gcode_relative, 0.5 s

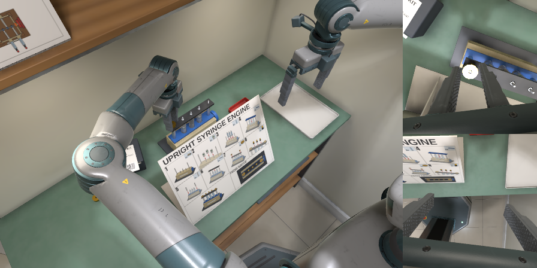R 482 -202 366, 0 0 -100, 0 -100 0, 128. L 702 138 176, 0 0 -100, 63 -77 1, 35. Base. Camera 138 333 977, 49 -27 -83, -49 -87 0

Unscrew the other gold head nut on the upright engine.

T2 G91 G1 X0.0 Y0.0 Z-0.6 A0.0 B0.2 C-57.7 S35.4
